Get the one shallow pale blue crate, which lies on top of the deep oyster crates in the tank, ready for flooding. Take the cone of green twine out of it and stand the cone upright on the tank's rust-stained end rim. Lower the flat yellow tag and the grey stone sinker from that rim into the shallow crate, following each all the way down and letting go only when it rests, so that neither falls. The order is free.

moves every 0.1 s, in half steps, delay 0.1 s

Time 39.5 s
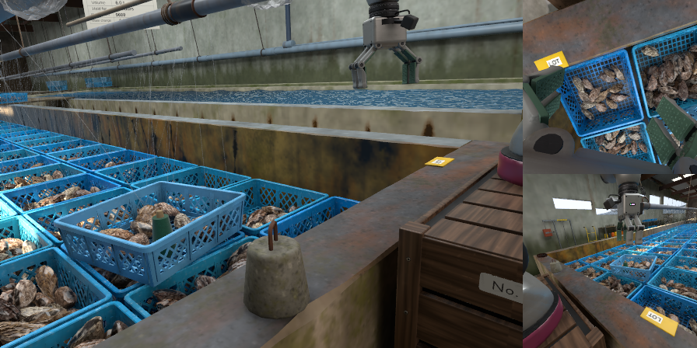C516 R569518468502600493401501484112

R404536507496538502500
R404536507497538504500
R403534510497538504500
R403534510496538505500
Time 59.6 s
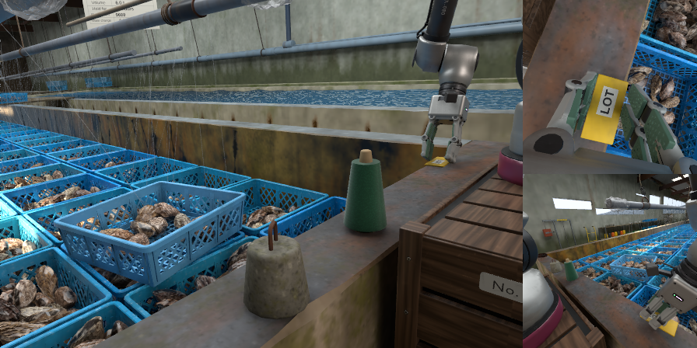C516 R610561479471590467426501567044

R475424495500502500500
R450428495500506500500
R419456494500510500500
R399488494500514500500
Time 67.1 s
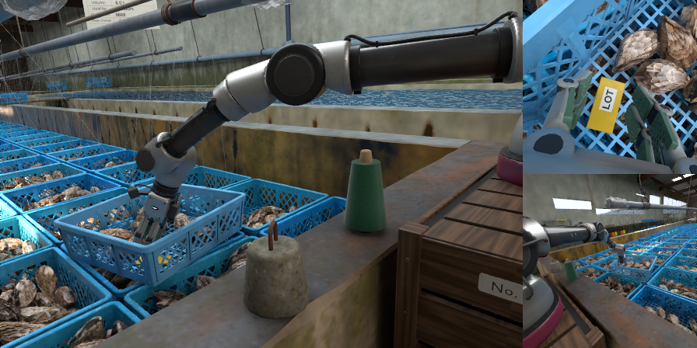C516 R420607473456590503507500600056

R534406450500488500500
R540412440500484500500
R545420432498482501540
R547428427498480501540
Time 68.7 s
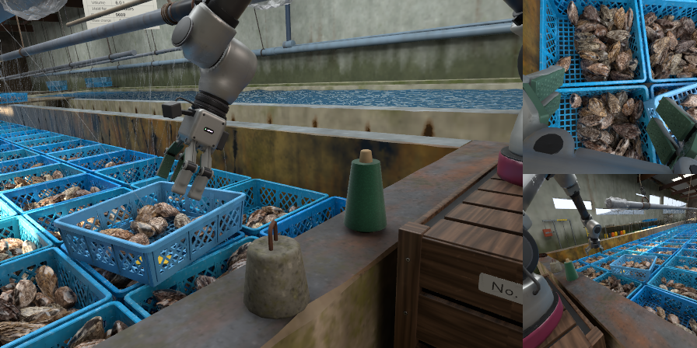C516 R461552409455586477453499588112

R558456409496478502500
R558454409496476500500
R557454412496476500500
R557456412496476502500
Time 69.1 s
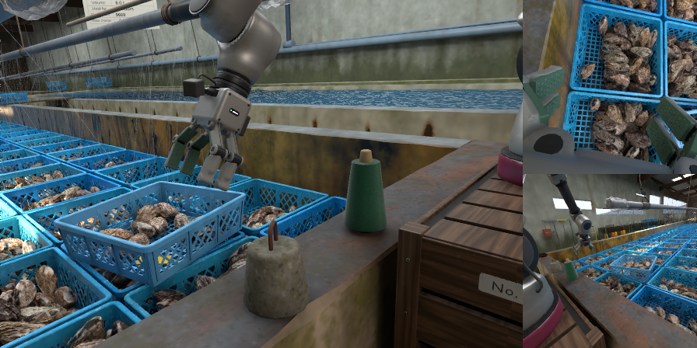C516 R472544393457585470441499581112

R559456411498476501500
R558456409498476501500
R558458409496476502500
R560464410496476500500
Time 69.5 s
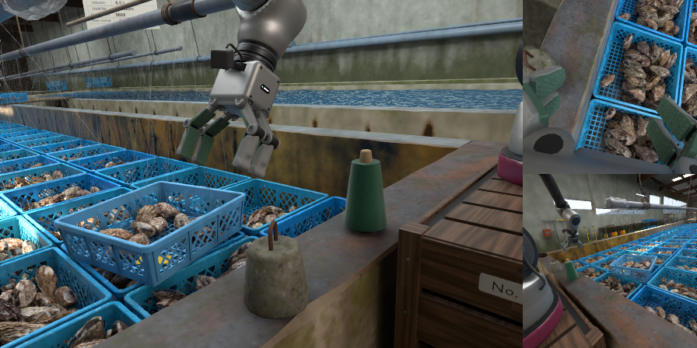C516 R486534373463585462427499569112

R562472409496476500500
R560490408496476500500
R554508416496478502500
R536530441498486501500
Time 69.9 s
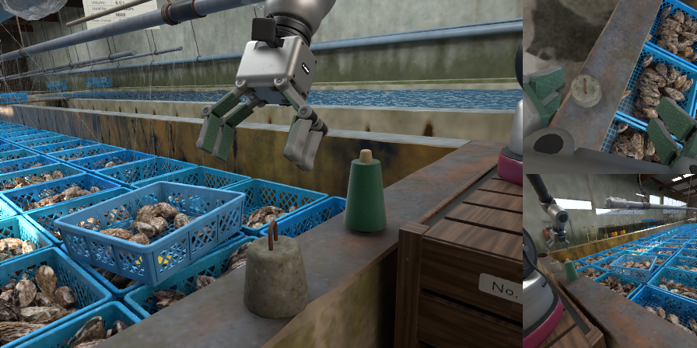C516 R499529354469583454417499555112

R520538469497492499500
R505526488
hold
hold
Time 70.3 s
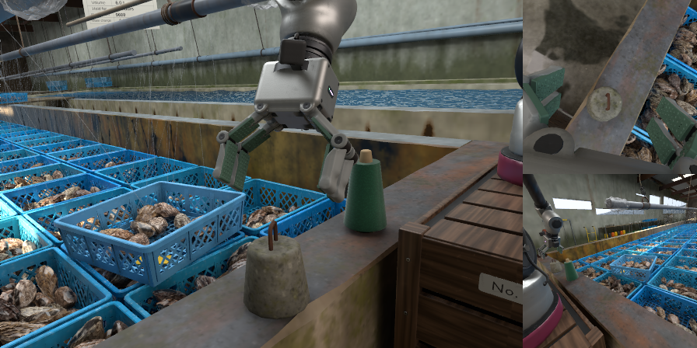C516 R504535346472583452413500550112

R502500499500500500493
R503518501
R501536502
R501550502
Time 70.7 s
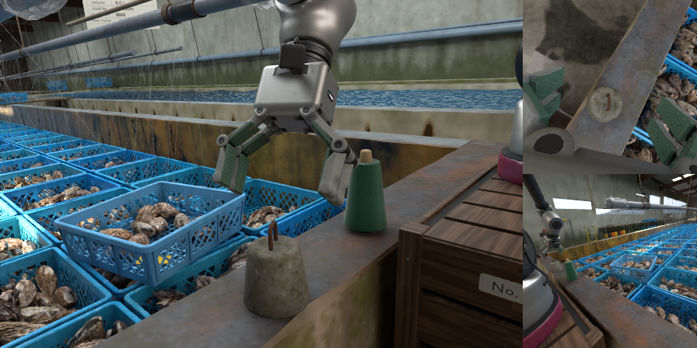C516 R504537346472583451413500550112

R501556502
R501550502
R501540502498500501500
R503532501
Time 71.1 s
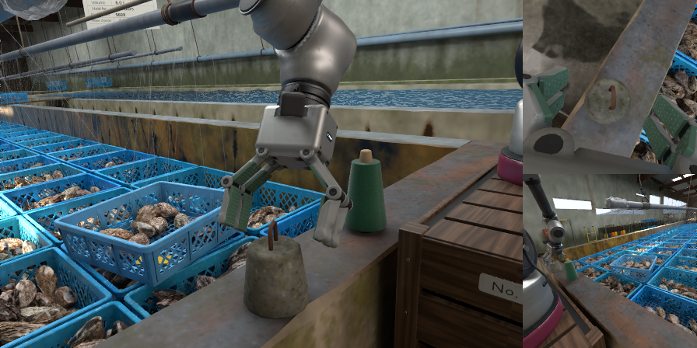C516 R503548346473583452413500549105

R503526501
R502514499
hold
hold
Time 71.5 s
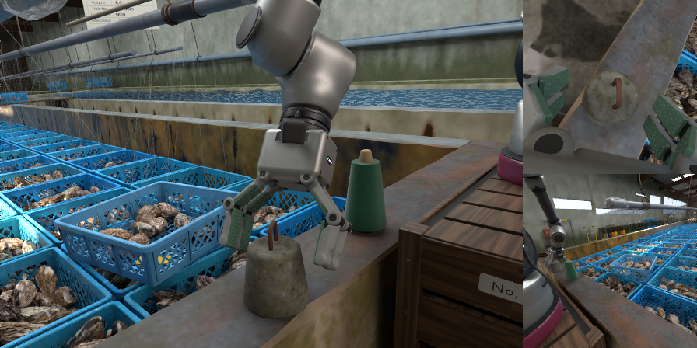C516 R504555347473583451413500549105

hold
R503496501501500502460
R503498501501500502460
R502498499500500500460
R502498499500500500460
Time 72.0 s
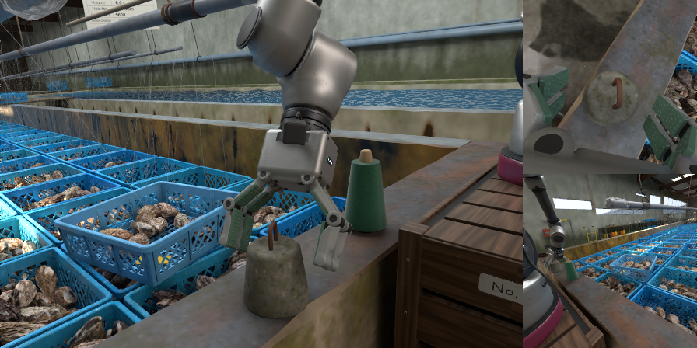C516 R504555347472583451413499549104

R502496499500500500468
hold
hold
hold
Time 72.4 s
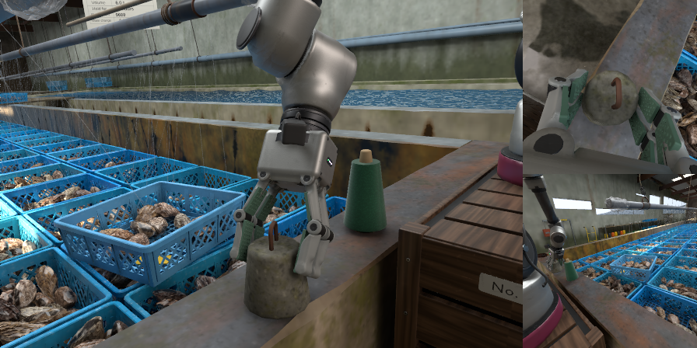C516 R503555347472583452413500549067

R503482501
R504454500
R498428513500502500500
R487420534500508500500
R472436561500514500500
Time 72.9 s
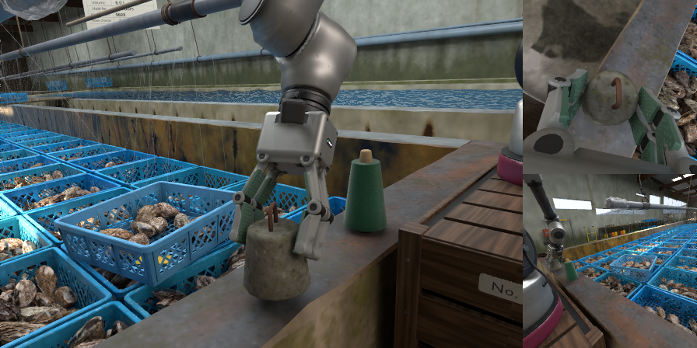C516 R503550347472583451413500550067

R458472582501520502500
R451504595501524502500
R451518597500524500500
R449516598500524500500
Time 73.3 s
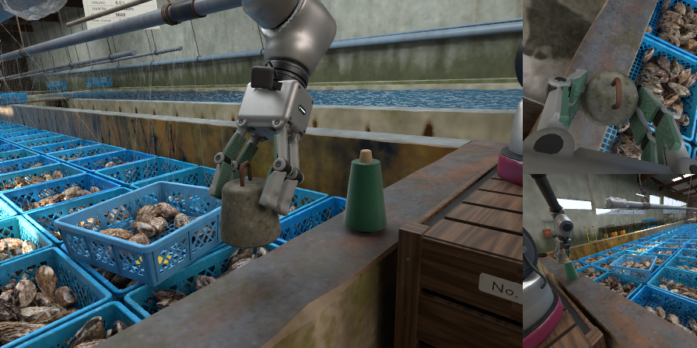C516 R495542363466583456421500561067

R450516600501524502500
R451518599501524502500
R453518598501524502500
R451518599501524502500
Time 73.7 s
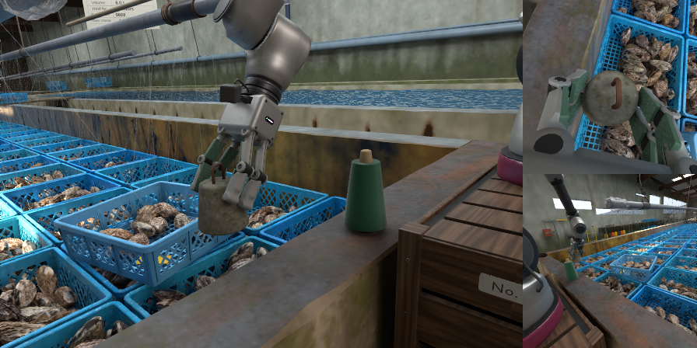C516 R485546382460583461431500572067

R451516599501524502500
R451516597501524502500
R451516597501524502500
R451516599500524500500
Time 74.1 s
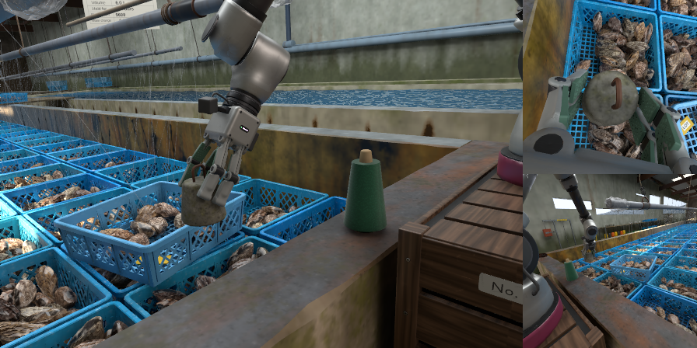C516 R473552405453583470446500584067

R451516599500524500500
R453516598501524502500
R453516598501524502500
R451516599501524502500
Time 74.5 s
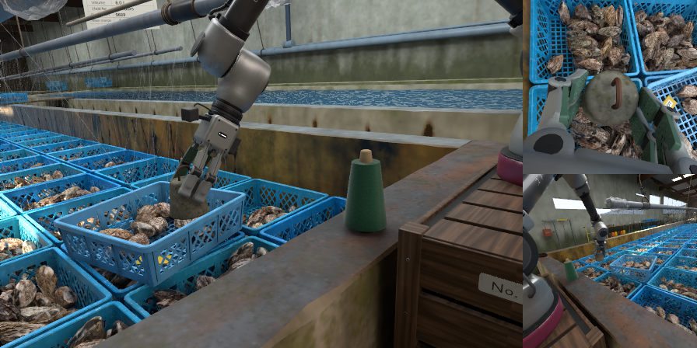C516 R463556423450583477459501591067

R451516597501524502500
R453516598501524502500
R453516598501524502500
R453516598503524501500
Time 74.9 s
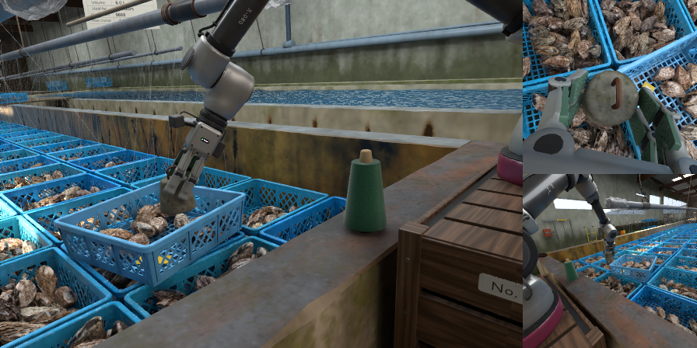C516 R453562444446583485475501597067

R452518596503524501500
R452522596501524502500
R454528596501524502500
R455532593501522502500
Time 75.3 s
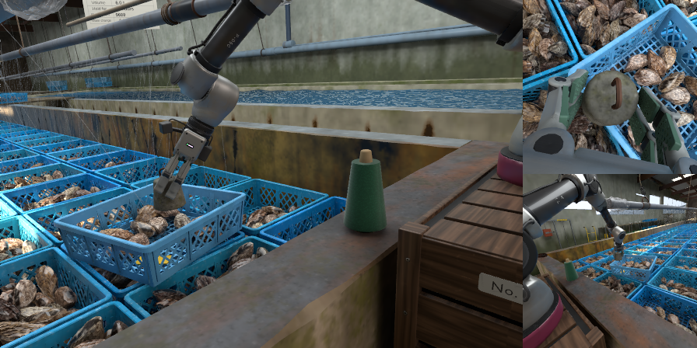C516 R442567464445583495492501600067

R457540589504522503500
R459550584504522503500
R462558577501520502500
R467568570501516502500
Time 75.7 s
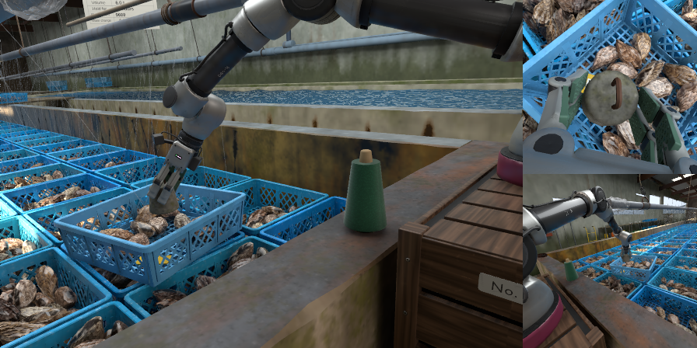C516 R431578486445583505509500600067

R472580558501514502500
R480580543502512504500
R488570527502508504500
R494554515
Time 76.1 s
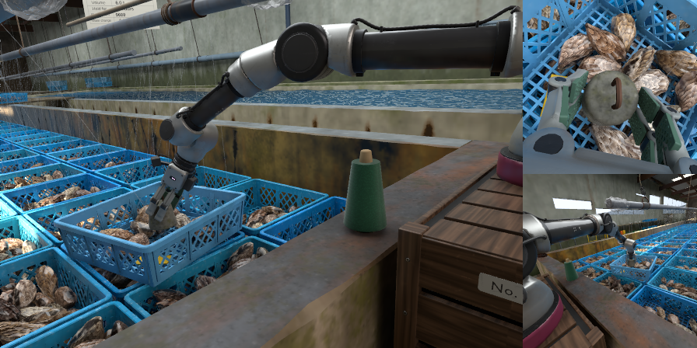C516 R425596498446583510520501598067

R498544505
R500526500
R500508500
hold
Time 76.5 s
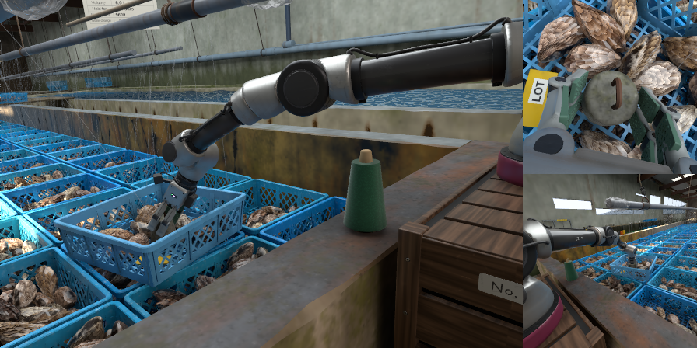C516 R424607500445583512521500598067

hold
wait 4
R501492497
hold
hold
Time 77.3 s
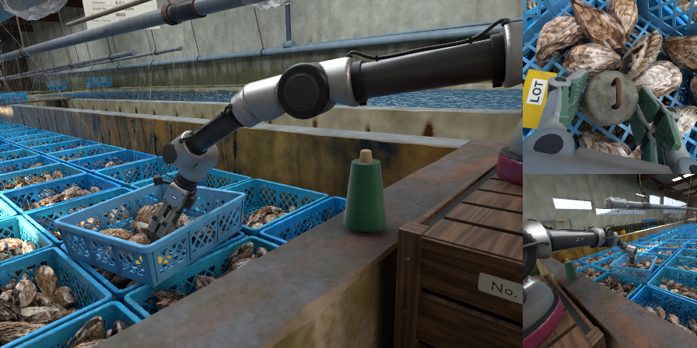C516 R423608500445583512521500598067

hold
R503494501
R503498501
R502502499
R502504499
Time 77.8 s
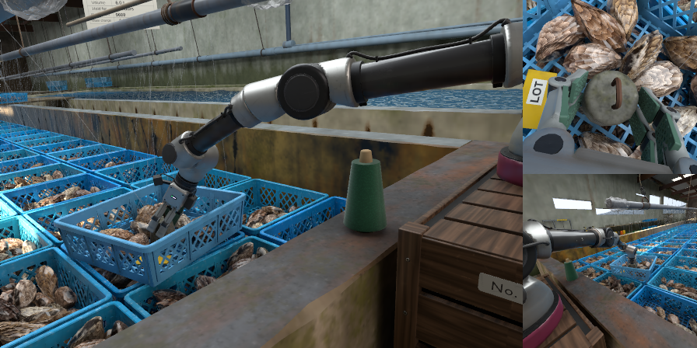C516 R423608500445583512521500598067

R502504499
R504506498
R504492498
hold
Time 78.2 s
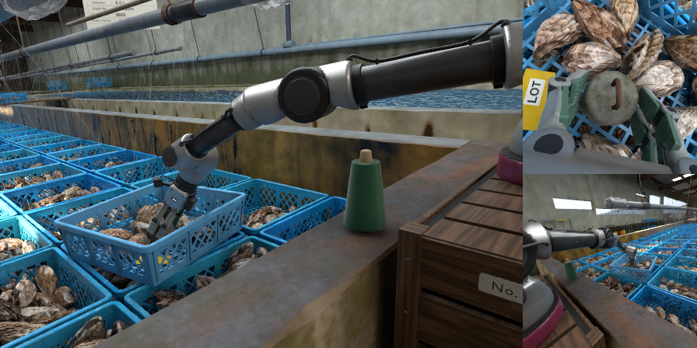C516 R423609500445582512521500598067

hold
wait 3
R502496499
R500500500500502500518
hold
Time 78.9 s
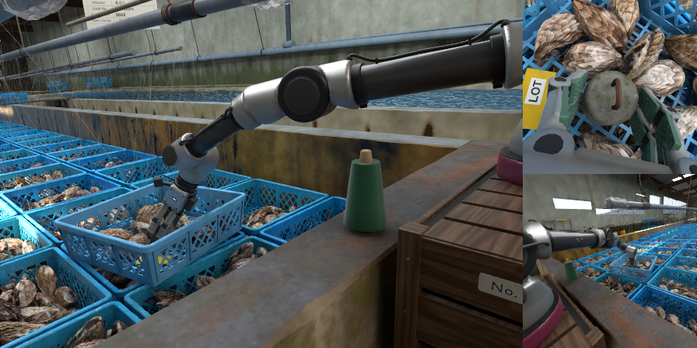C516 R423609500445583512521500598067

R502500499500500500500
hold
hold
hold
